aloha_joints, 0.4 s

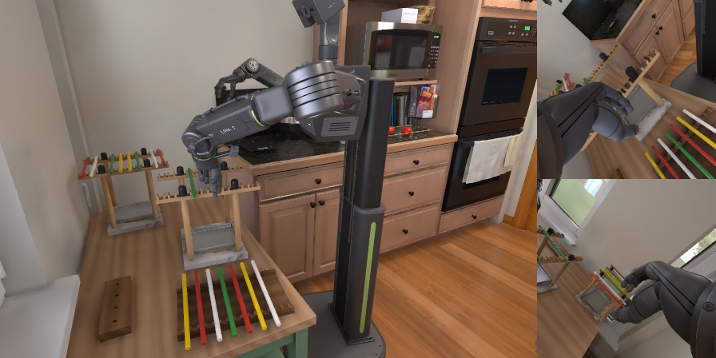R joints 131 113 -103 124 107 -61 -16, 392 -389 491, 34 19 -92, 81 44 39, 38, tips 12 13 105, 20 64 106, 5 65 106, -8 34 56, -18 33 50. L joints 105 60 -122 105 125 -54 -69, 446 219 286, 0 8 -100, 9 99 8, 21, tips 12 -22 104, 20 -56 105, 6 -56 105, -9 -34 55, -19 -33 49. Torso joints 840. Base. Camera 423 1023 614, -15 -93 -35, -99 17 -2
[1.834, 1.046, -2.132, 1.828, 2.186, -0.938, -1.204, 0.27, 0.012, -0.022, 0.104, 0.020, -0.056, 0.105, 0.006, -0.056, 0.105, -0.009, -0.034, 0.055, -0.019, -0.033, 0.049, 2.280, 1.970, -1.793, 2.158, 1.865, -1.068, -0.273, 0.48, 0.012, 0.013, 0.105, 0.020, 0.064, 0.106, 0.005, 0.065, 0.106, -0.008, 0.034, 0.056, -0.018, 0.033, 0.050, 0.840, 0.000, 0.000, 0.000]

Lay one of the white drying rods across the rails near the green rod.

[1.777, 1.423, -2.187, 2.110, 1.719, -0.637, -0.559, 0.27, 0.013, -0.022, 0.105, 0.020, -0.056, 0.105, 0.006, -0.056, 0.105, -0.009, -0.034, 0.055, -0.018, -0.033, 0.049, 2.281, 1.965, -1.788, 2.156, 1.866, -1.072, -0.268, 0.48, 0.012, 0.013, 0.105, 0.020, 0.064, 0.106, 0.005, 0.065, 0.105, -0.008, 0.034, 0.056, -0.017, 0.033, 0.050, 0.838, 0.000, 0.000, 0.000]
